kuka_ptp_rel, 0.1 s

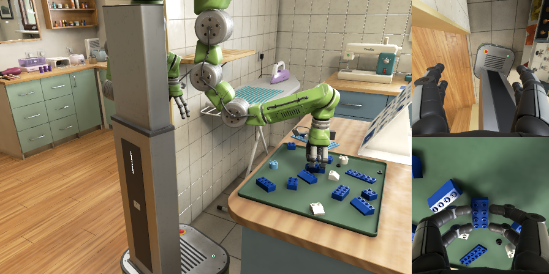R joints 61 -10 38 83 122 145 24, 264 -528 28, 0 1 -100, 80 60 0, 27, tips 18 -22 131, 18 22 130, -18 22 130, -18 -22 130. L joints 1 -59 34 138 120 147 -140, 193 199 79, 0 0 -100, 18 -98 0, 126, tips 18 74 147, 18 -74 147, -18 -74 147, -18 74 147. Torso joints 754. Base. Camera -705 -986 549, 63 68 -38, 73 -69 -1

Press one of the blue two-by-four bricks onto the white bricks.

R: PTP_REL {A1 0.02, A2 0.23, A3 -0.41, A4 -0.05, A5 0.37, A6 -0.47, A7 0.35}
R: GRIP(25.9)
R: SET_thumb({thumb_x 0.0, thumb_y 2.0, thumb_z -0.5})
R: SET_index({index_x 0.0, index_y -1.1, index_z -0.1})
R: SET_ring({ring_x 0.0, ring_y 1.1, ring_z -0.1})
L: PTP_REL {A1 -0.05, A2 0.00, A3 0.02, A4 -0.01, A5 -0.03, A6 0.03, A7 0.03}
